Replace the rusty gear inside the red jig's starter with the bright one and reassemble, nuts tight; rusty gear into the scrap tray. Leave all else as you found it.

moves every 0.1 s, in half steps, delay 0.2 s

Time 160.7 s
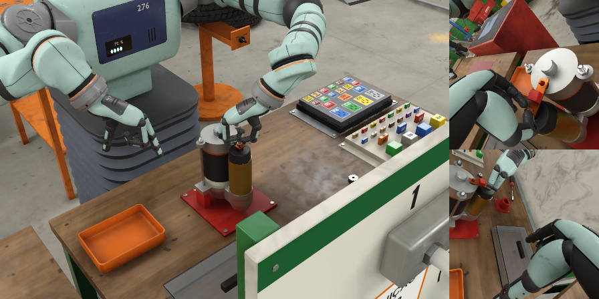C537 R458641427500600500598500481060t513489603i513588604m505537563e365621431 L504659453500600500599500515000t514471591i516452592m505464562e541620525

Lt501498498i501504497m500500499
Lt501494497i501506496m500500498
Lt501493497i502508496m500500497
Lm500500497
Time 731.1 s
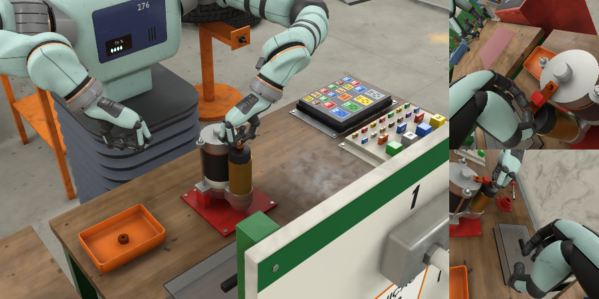C537 R455643428500600500598500480006t514526591i515552591m505537562e361584440 L504659453500600501594500534000t515471590i517452592m506464555e543625529

L499498504498522500500t501500500i500499500m500500501
Lt500501500i500498500
Lt500502500i500497500
Lt499503500i500496500
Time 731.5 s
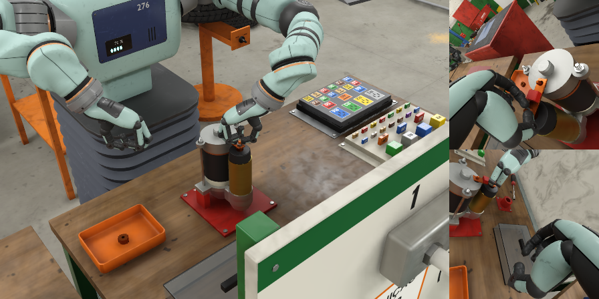C537 R455643428500600500598500480006t514526591i515552591m505537562e361584440 L504659453500600500600500509001t515471590i517452591m506464555e539624524

Lt500502500
Li500497501
L499496504500492500500i500497501
L501498504500458500500
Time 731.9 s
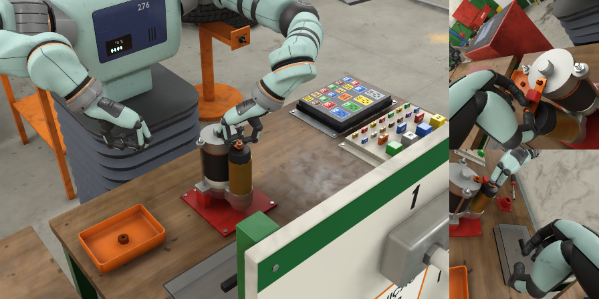C537 R455643428500600500598500480006t514526591i515552591m505537562e361584440 L504659453500600500600500509004t515473590i517449591m506464555e539624524

L505498505500424500500
L505496505500406500500m500500502
L503496505500402500500i499500500m500500504
L500498502498404500500m500500505
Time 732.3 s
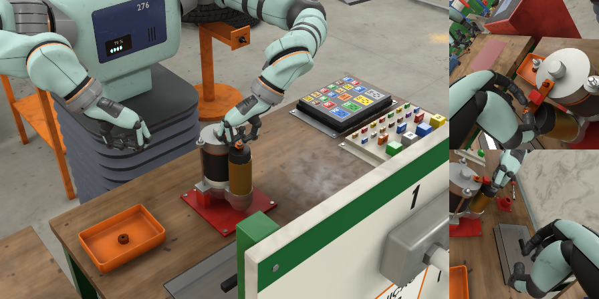C537 R455642428500600500598500480006t514526591i515552591m505537562e361584440 L504659453501600501583499555006t515474590i517447592m506464556e546624533

L498496502498412502500t500497501i499503500m499500505e514474521
L498496502498446502500t499496501i499505500
L500496500498480502500i500505500
L502496500500496500500t500497500i500505500
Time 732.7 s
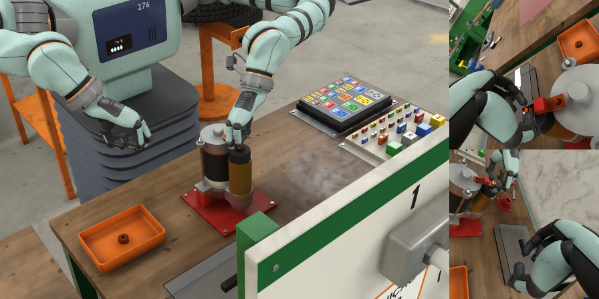C537 R455642428500600500598500480006t514526591i515552591m505537562e361584440 L504659453500600500538500592003t515472591i516449592m505464561e550619538

L502498502t500502500i500505500
Lt500501499i500501499
Lt501498498i501504497
Lt501496498i501504497m500500498
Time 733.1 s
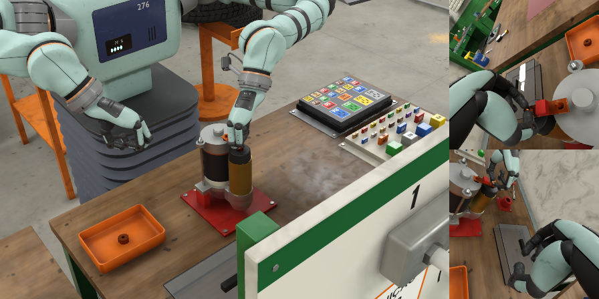C537 R455643428500600500598500480006t514526591i515552591m505537562e361584440 L504659453500600500536500593001t514471591i515452593m505464562e550619538

Lt501495498i501506497m500500497
Lt501494498
L499498504500506500500t501494497i501507496m500500497
L499498504500540500500t501493497
L499498504500576500500i502508496m500500497
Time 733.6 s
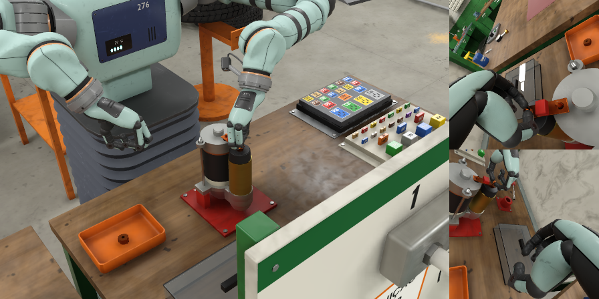C537 R455643428500600500598500480006t514526591i515552591m505537562e361584440 L504659453500600500537500593000t515471590i515452592m505464559e550619538

L499498504500594500500
L499498504500598500500
L499498504500598500500m501500498
L497498504500590500500t501495497i500507496m500500498
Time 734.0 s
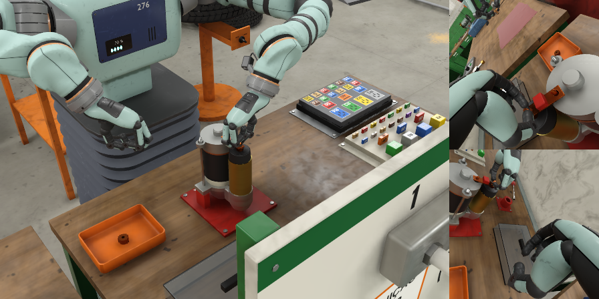C537 R455643428500600500598500480006t514526591i515552591m505537562e361584440 L504659453500600501581499559000t515470590i517452592m505464556e546624532

L499498504498556500500t501498499i500502499m500500499
L499498504498520500500t501500500i500499500m499500501
Lt500501500i500498500m500500502
Lt500502500i500497500
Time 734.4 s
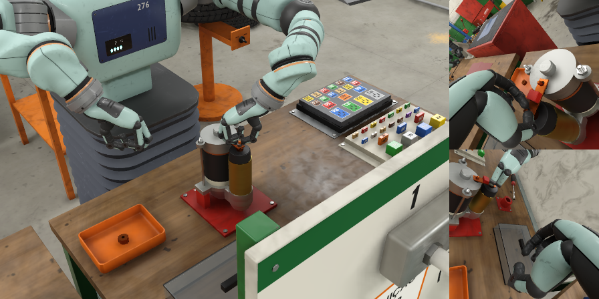C537 R455643428500600500598500480006t514526591i515552591m505537562e361584440 L504659453500600500600500510000t515471591i517453592m505464555e539624524

Lt500503500i500496501
Li500496501
Lt500501500i500496501
Li500497500
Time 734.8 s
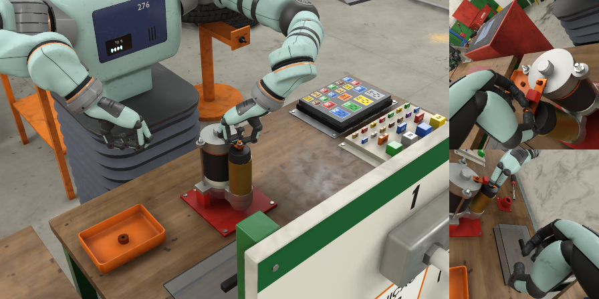C537 R455643428500600500598500480006t514526591i515552591m505537562e361584440 L504659453500600500600500510003t515473590i517450592m505464556e539624524

hold
L501498504500494500500
L503498505500460500500
L503496505500424500500
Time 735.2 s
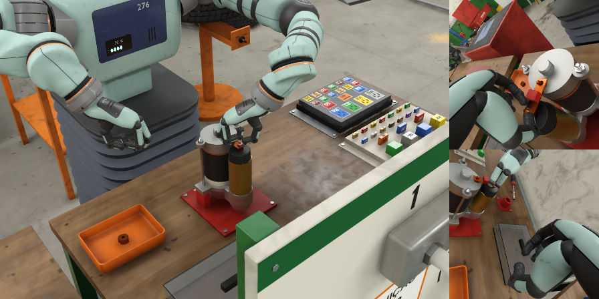C537 R455643428500600500598500480006t514526591i515552591m505537562e361584440 L504659453500600500599500510005t515474591i517447592m505464556e539624524

L503496505500408500500m500500501
L503496505500404500500i499500500m500500503
L501496504498404500500m500500505
L498498502498412502500t500497500i499503500m500500505
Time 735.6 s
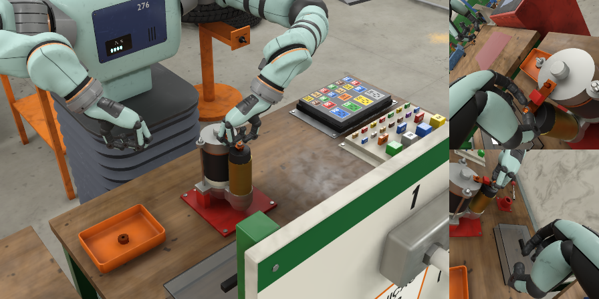C537 R455642428500600500598500480006t514526591i515552591m505537562e361584440 L505660453501600501579499562006t515474591i517447592m505464557e548622535

L498498500498444502500t500495500i499505500
L498496500500478502500t500496500i500505500
L500496500500494500500t500497500i500506500
Lt500502500i501506500
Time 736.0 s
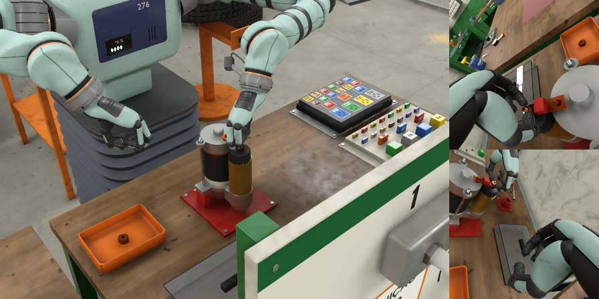C537 R455642428500600500598500480006t514526591i515552591m505537562e361584440 L504659453500600500537500593001t515471591i515450592m505464562e550617538

Li500502499
Lt500498498i500503497
L499500504500508500500t501496497i501505496m500500498
L499498504500542500500t501495498m500500497
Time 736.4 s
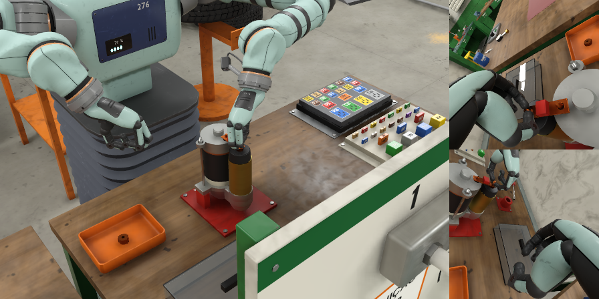C537 R455643428500600500598500480006t514526591i515552591m505537562e361584440 L504659453500600500536500593001t515472591i515453593m505464562e550617538

L499498504500576500500t501494498i501506497e487538481
L499498504500592500500i501507497m500500497
L499498504500596500500t500493497i501508496m500500497
L499498504500598500500
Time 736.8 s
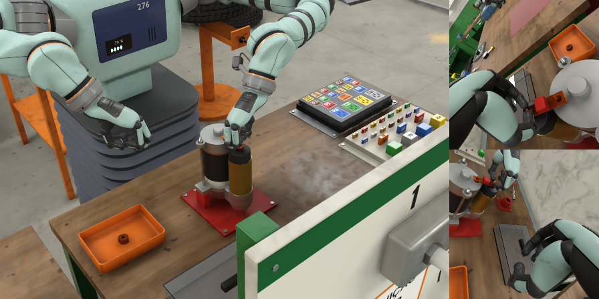C537 R455643428500600500598500480006t514526591i515552591m505537562e361584440 L504659453500600500569499573000t515471590i515453592m505464559e548622535

L499498504500592502500t500494497i501506496
L499498504500558502500t500498499i500502499m500500501
Lt501500500i500499500
Lt501501500i500498500
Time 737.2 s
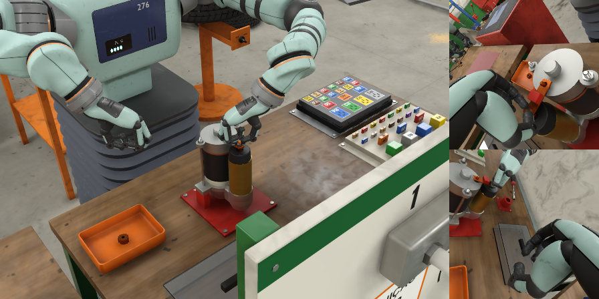C537 R455643428500600500598500480006t514526591i515552591m505537562e361584440 L504659453499600500599501514000t515471590i515453592m505464557e539624524

Lt500502500i499497500
Lt500503500i500497500
Li500497500
Lt500501500i500497500m500500502
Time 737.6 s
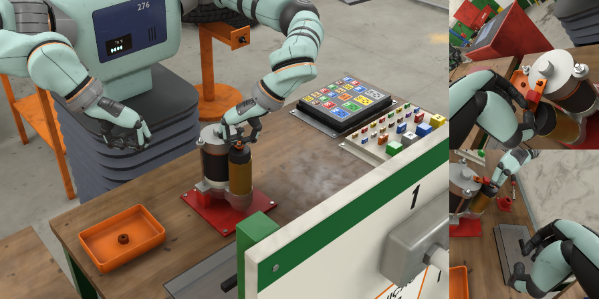C537 R455642428500600500598500480006t514526591i515552591m505537562e361584440 L504659453499600500600501510002t515472591i515451592m505464558e539624524

L501498504500494498500m500500503
L503498505500460498500m500500503
L503496505500422500500m500500502
L503496505498406500500m500500502
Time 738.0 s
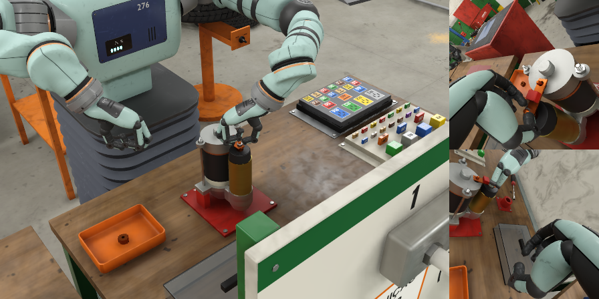C537 R455643428500600500598500480006t514526591i515552591m505537562e361584440 L504659453500600501599499516005t515474590i515448592m505464560e541624526

L503498505498404500500
L500496502498404502500
L498496502498410502500t500497500i500503500
L498496502498444502500t500495500i501505500
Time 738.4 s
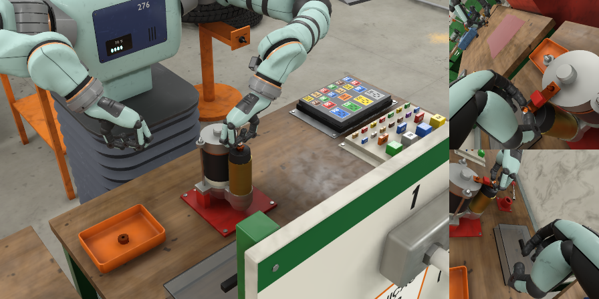C537 R455642428500600500598500480006t514526591i515552591m505537562e361584440 L505660453501600501566499576006t515474590i515447592m505464562e549619537

hold
Li501505500
Lt500502500i500505500
L502498502t500500499i500502499
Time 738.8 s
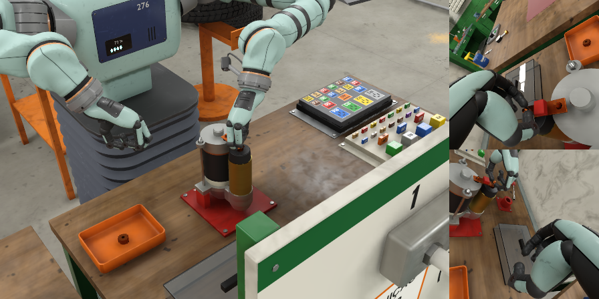C537 R455643428500600500598500480006t514526591i515552591m505537562e361584440 L504659453500600500537500593000t515470591i516452592m505464562e550616539

Lt500498498i500504497m500500498
hold
L501498504500506500500t500495498i501505497m500500497
L501498504502540500500i501506497m500500497
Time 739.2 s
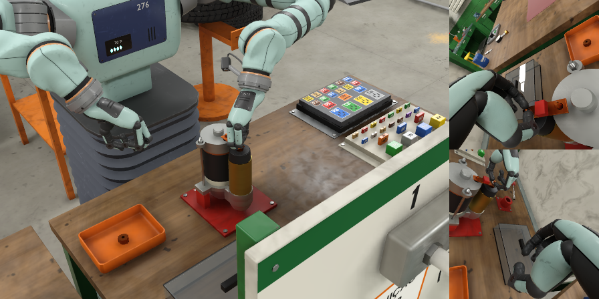C537 R455643428500600500598500480006t514526591i515552591m505537562e361584440 L504659453500600500537500593000t515471590i515452592m505464561e550616538

L502498502502576500500t500494498i501507497
L500498502500594500500i501508496m500500497
L500498502498598500500t501493497
L500498502500598502500t501492496i502509495m500500497
